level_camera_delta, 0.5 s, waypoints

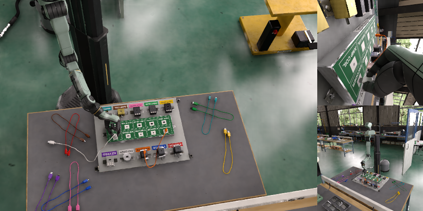R -119 1885 824, 18 66 -72, 98 -9 16, 3, tips 19 41 148, 21 73 150, 9 54 76, -14 52 67. Base. Camera 2754, 7 87 48, 100 -8 0

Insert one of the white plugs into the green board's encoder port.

R498505500500500500497t504518495i503482494m500500500r500500500 B500500500
